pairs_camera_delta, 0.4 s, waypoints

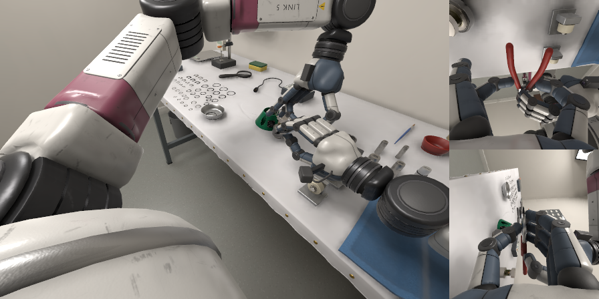R 149 -42 425, -50 -53 69, -3 -78 -63, 4, tips 0 -13 145, 23 10 147, 0 9 147, -23 7 146. L 186 -57 450, -17 89 42, 51 45 -74, 33, tips 0 27 129, 23 -90 139, 0 -23 131, -23 -93 137. Camera 386, 0 -75 -66

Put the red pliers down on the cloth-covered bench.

R: position x=+0 y=+0 z=+0 rotation rx=+0.0 ry=+0.0 rz=-0.1 grip=+6 thumb thumb_x=+0 thumb_y=-2 thumb_z=+0 index index_x=+0 index_y=+4 index_z=+0 middle middle_x=+0 middle_y=+4 middle_z=+0 ring ring_x=+0 ring_y=+4 ring_z=+0 | L: position x=+0 y=+0 z=+0 grip=-15 thumb thumb_x=+0 thumb_y=-2 thumb_z=-1 index index_x=+0 index_y=-1 index_z=-1 middle middle_x=+0 middle_y=+3 middle_z=-1 ring ring_x=+0 ring_y=-2 ring_z=-2
